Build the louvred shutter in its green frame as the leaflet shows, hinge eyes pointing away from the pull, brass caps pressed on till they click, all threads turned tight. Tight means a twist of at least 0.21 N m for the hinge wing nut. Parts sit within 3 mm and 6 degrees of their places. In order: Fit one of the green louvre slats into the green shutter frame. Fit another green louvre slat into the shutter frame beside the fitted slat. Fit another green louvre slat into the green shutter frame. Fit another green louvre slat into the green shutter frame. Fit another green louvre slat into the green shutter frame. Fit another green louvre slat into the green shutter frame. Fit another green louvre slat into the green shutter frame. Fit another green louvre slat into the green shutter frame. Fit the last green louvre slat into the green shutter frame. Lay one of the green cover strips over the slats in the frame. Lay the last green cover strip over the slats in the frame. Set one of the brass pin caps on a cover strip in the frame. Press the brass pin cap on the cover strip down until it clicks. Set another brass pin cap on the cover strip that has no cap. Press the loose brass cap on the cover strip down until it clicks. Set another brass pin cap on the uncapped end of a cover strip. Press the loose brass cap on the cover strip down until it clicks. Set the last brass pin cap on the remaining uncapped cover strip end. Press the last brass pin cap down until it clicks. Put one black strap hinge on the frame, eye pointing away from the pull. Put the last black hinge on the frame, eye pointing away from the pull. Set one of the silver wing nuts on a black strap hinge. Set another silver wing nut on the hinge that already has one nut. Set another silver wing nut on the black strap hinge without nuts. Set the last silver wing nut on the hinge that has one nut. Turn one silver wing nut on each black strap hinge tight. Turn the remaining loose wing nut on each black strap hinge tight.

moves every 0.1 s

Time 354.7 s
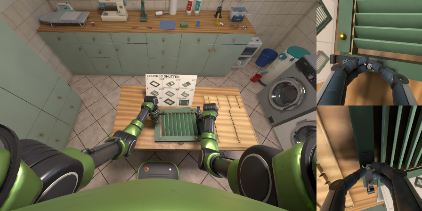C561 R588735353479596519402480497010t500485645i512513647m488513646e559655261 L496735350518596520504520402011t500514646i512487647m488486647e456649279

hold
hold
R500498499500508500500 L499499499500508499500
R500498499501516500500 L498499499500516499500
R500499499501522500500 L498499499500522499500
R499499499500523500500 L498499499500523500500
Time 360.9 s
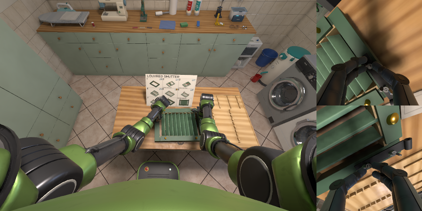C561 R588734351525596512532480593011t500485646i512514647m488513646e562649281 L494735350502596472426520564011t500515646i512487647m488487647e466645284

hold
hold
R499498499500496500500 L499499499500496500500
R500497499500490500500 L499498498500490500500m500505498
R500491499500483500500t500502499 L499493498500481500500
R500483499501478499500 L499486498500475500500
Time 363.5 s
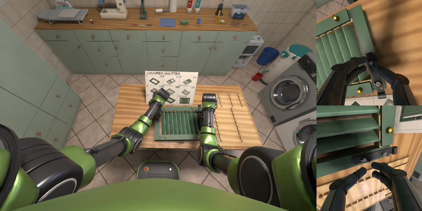C561 R588719351522592531502467595010t500485646i512513647m488513646e558654266 L494719349511596474409520537010t500514645i512487647m488487647e464647282

hold
R499499509498494500500 L499500500500494500500
R499499519496487500500 L498499501500487500500
R499499534493478500500 L498499503501475500500
R500500542491472500500 L499499505501465499500
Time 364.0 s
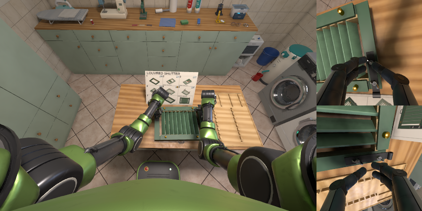C561 R588719359517594530485473595010t500485646i512513647m488513646e559652273 L494719350515596477404520519010t500514645i512487647m488487647e463646284

R500501539492474500500 L499500506502456498500
R500502528494481500500 L498500507503450496500
R499501514497490499500 L497500506505447495500
L498499505506446494500
L499498505505445494500
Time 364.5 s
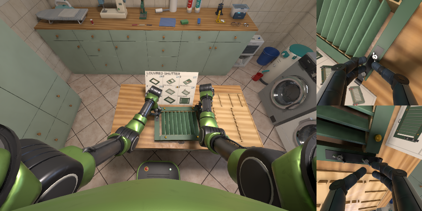C561 R588720368511596526465480591010t500485646i512513647m488513646e561646285 L494719354531595502418528450010t500514645i512487647m488487647e459647282

R499498498500499500500 L499499505503445494500
L499499507499445496500
L499500508495445497500
L500500509493445498500
L501500508492445499500
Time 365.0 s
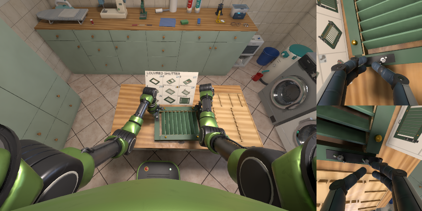C561 R588720368511596526464480591010t500485646i512513647m488513646e561646286 L494719358524594523484527405010t500514645i512487647m488487647e456649280

L500499508492445499500
L500499508494445499500
L500499508496444500500
L501499507498444500500
L501499507499444500500
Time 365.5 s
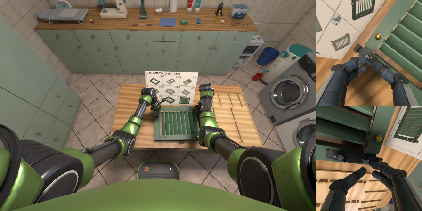C561 R588720368511596526464480591010t500485646i512513647m488513646e561646286 L494719362502596528561521423010t500514645i512487647m488487647e455649279

L501500507500445499500
L501499508500445499500
L501500509500445499500
L501499508500449500500
L501500507501455500500
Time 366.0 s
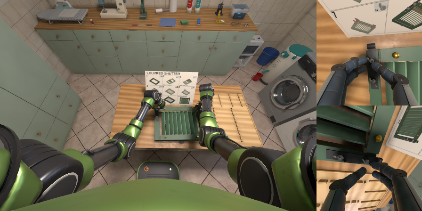C561 R588720368511596526464480591010t500485646i512513647m488513646e561646286 L494719366482596520597521491010t500514645i512487647m488487647e456650276

L501501505501466500500
L500502502501478500500
L500502500500489500500
L499501499
hold
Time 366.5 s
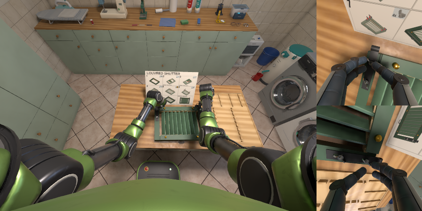C561 R588720368511596526464480591010t500485646i512513647m488513646e561646286 L494720367477596515596521517010t500514645i512487647m488487647e457650277

hold
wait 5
R500503499500501500500 L499503500501499499500
R500508499 L499508501
R500513499 L499513501
R499514499501503500500 L499514501501502500500
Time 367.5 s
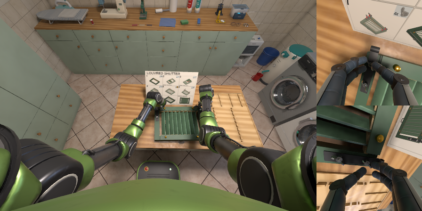C561 R588723368511596525465480591010t500485646i512513647m488513646e561646287 L494723368477596516596520517010t500514645i512487647m488487647e457650277

R499510498501514500500 L500510499501513500500
R499505498500528500500 L500505498501528500500
R498501498500544500500 L500501497500545500500
R498499498500556500500 L500500497500558500500
R497499498500562500500 L501499498500565499500
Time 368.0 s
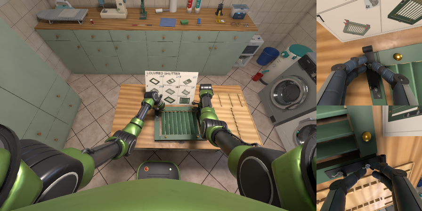C561 R588726368523596517518479596010t500485646i512513647m488513646e563642293 L495725368489596526591521463010t500514645i512487647m488487647e456649279

R498498498499565500500 L500499498499568499500
R497498498499566500500 L500499497499568500500
R497498498500566500500 L499499497499568500500
R497499499500566500500i500501500 L499499496500568500500
R497499499500566501500 L498499497499568500500
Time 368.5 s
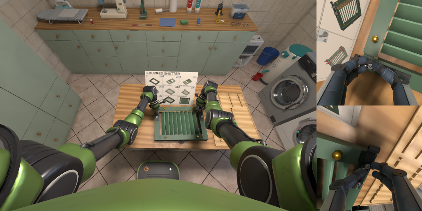C561 R587726367527596489590479538011t500485646i512513647m488513646e568634302 L495726367516596523516521403011t500515645i512487647m488487647e458643291

R497498500500565501500t500501500 L498499497499568500500
R497498500501565500500 L498499497499568500500
R498499501501565500500t500501499 L497499498500569500500
R498499501501566500500 L497499498500565500500
R499499501500566500500 L497498498500546500500
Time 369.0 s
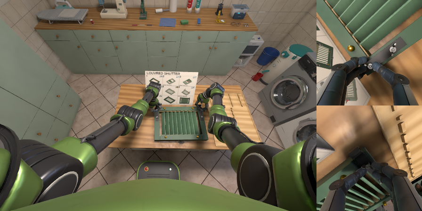C561 R586726367509596473586479454011t500486645i512514647m488513646e571637297 L495726366528596501433520429011t500515645i512487647m488487647e464632304

R499498501500562500500
R499498501501543500500 L498499498500508501500
R498498500501522500500 L498499499
hold
hold
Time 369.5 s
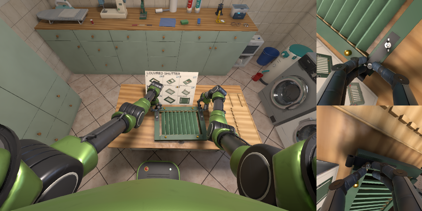C561 R586726368492596473546480414011t500486645i512514647m488513646e570643290 L495726366527596494419519444010t500514645i512487647m488487647e467629306

Ri500499500
Rt500500501 Lt500501500
R499498499500499500500 L499498499500498499500
R500495498500492500500 L499494499500491499500
R500491498500482500500 L499490499500481500500
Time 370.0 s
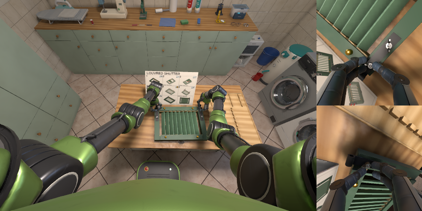C561 R586725368493596472551479416011t500485646i512513647m488513646e570642290 L495725366528596496423520440011t500515646i512487647m488487647e466630306

R499488497500466500500 L500488498500466500500
R499487497500453500500t500501499 L501487498500453500500t500499500
R499490497500441500500 L501491498500441500500
R499494497500433500500 L500495499500433499500
R499497497500428500500 L500498499500428499500
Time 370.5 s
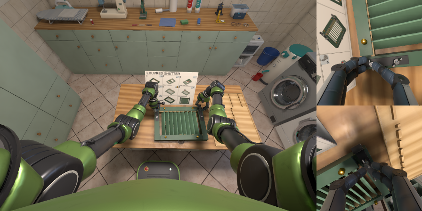C561 R587721367513596475592479467010t500486645i512513647m488513646e570638296 L495721366523596515478520405011t500515645i512487647m488487647e460639296

R500498497500426500500 L500499500500426499500
R500498498499426500500 L500499500500426500500
R501499498499426500500 L499499500500426499500
R501499499499426500500 L499499499500426499500
R501499498499426501500 L498499499500426499500
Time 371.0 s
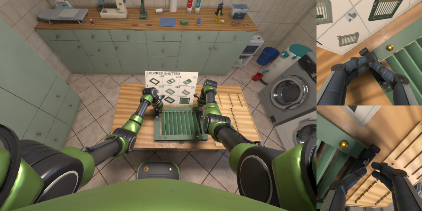C561 R588721367529596504561479576010t500486645i512513647m488513646e566638298 L495721368494596528582521447011t500515645i512487647m488487647e456648282

R500499499499426500500 L498499500500426499500
R500499500499427500500 L498499500500426499500
R500499500500429500500 L499499500501428499500
R501499500500431500500 L499499500501431499500
R500500500500440499500 L500500500501441499500
